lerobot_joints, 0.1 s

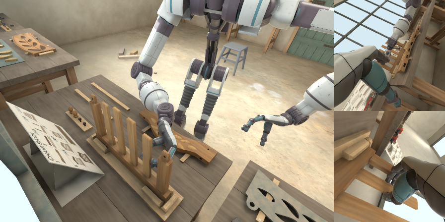R joints 39 20 -53 99 -54 -28 -9, 745 62 887, 98 -20 1, 20 98 2, 30, tips 21 31 153, 34 81 154, 10 81 154. L joints 48 94 -109 115 53 58 -41, 299 411 806, 73 -24 -64, -26 78 -58, 119, tips 21 14 152, 33 -129 154, 9 -130 154. Torso joints 509. Base. Camera 1083 277 1465, -69 -33 -65, -49 87 7
{"right_j1.pos": 38.8, "right_j2.pos": 20.1, "right_j3.pos": -52.7, "right_j4.pos": 99.4, "right_j5.pos": -54.4, "right_j6.pos": -27.7, "right_j7.pos": -8.7, "right_grip.pos": 25, "right_thumb_x.pos": 21.2, "right_thumb_y.pos": 30.6, "right_thumb_z.pos": 153.4, "right_index_x.pos": 33.9, "right_index_y.pos": 80.8, "right_index_z.pos": 154.3, "right_middle_x.pos": 9.6, "right_middle_y.pos": 81.4, "right_middle_z.pos": 154.4, "left_j1.pos": 48.3, "left_j2.pos": 93.8, "left_j3.pos": -108.5, "left_j4.pos": 114.7, "left_j5.pos": 52.7, "left_j6.pos": 58.4, "left_j7.pos": -40.8, "left_grip.pos": 100, "left_thumb_x.pos": 21.4, "left_thumb_y.pos": 13.7, "left_thumb_z.pos": 151.9, "left_index_x.pos": 33.2, "left_index_y.pos": -129.5, "left_index_z.pos": 153.7, "left_middle_x.pos": 8.9, "left_middle_y.pos": -130.1, "left_middle_z.pos": 154.5, "t1.pos": 508.7, "forward.pos": 0.0, "left.pos": 0.0, "turn_left.pos": 0.0}

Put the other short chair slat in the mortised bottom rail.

{"right_j1.pos": 38.3, "right_j2.pos": 19.8, "right_j3.pos": -52.3, "right_j4.pos": 98.6, "right_j5.pos": -55.9, "right_j6.pos": -26.8, "right_j7.pos": -7.6, "right_grip.pos": 13, "right_thumb_x.pos": 23.9, "right_thumb_y.pos": 55.7, "right_thumb_z.pos": 147.1, "right_index_x.pos": 31.7, "right_index_y.pos": 69.2, "right_index_z.pos": 151.3, "right_middle_x.pos": 8.6, "right_middle_y.pos": 68.6, "right_middle_z.pos": 149.5, "left_j1.pos": 48.4, "left_j2.pos": 93.7, "left_j3.pos": -108.5, "left_j4.pos": 114.6, "left_j5.pos": 52.7, "left_j6.pos": 58.4, "left_j7.pos": -40.7, "left_grip.pos": 100, "left_thumb_x.pos": 21.3, "left_thumb_y.pos": 13.5, "left_thumb_z.pos": 151.9, "left_index_x.pos": 32.4, "left_index_y.pos": -129.6, "left_index_z.pos": 153.6, "left_middle_x.pos": 8.4, "left_middle_y.pos": -130.1, "left_middle_z.pos": 154.5, "t1.pos": 508.9, "forward.pos": -0.1, "left.pos": 0.0, "turn_left.pos": 0.0}
